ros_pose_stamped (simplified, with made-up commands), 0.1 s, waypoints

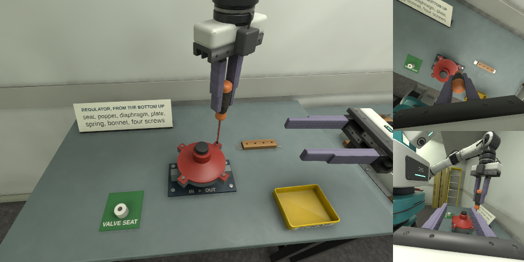R 374 -200 240, 0 100 0, 100 0 0, 70. L 475 -59 249, 0 -1 -100, 63 -78 1, 29. Base. Head 0 46. Camera 150 0 489, 70 0 -72, 0 -100 0
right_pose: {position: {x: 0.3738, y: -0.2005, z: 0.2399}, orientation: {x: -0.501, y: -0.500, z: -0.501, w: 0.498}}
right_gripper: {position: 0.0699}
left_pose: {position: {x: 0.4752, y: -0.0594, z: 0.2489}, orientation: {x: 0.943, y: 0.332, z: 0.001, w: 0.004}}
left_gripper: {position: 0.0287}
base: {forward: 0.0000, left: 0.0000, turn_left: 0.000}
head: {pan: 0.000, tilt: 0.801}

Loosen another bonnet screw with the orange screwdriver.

right_pose: {position: {x: 0.3744, y: -0.2004, z: 0.2403}, orientation: {x: -0.501, y: -0.502, z: -0.500, w: 0.498}}
left_pose: {position: {x: 0.4751, y: -0.0607, z: 0.2509}, orientation: {x: 0.825, y: 0.565, z: -0.002, w: 0.002}}
left_gripper: {position: 0.0001}
base: {forward: 0.0004, left: -0.0001, turn_left: -0.001}
head: {pan: -0.003, tilt: 0.800}
